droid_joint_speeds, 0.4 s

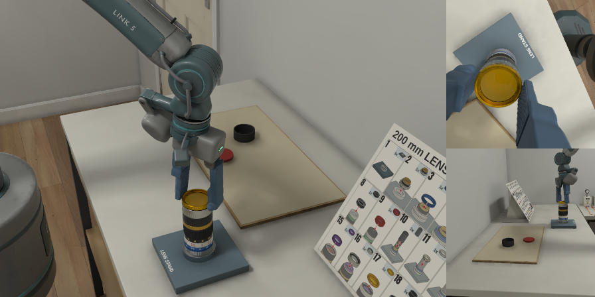R joints 36 24 108 2 56 -78, 421 -270 159, -9 10 -99, -66 74 14, 54. Torso joints 163. Base. Camera 172 -1038 757, 33 78 -53, 92 -40 0

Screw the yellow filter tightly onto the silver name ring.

[0.01, -0.02, 0.03, 0.25, -0.18, 1.85, 0.54, 0.000, 0.000, 0.000, 0.000]
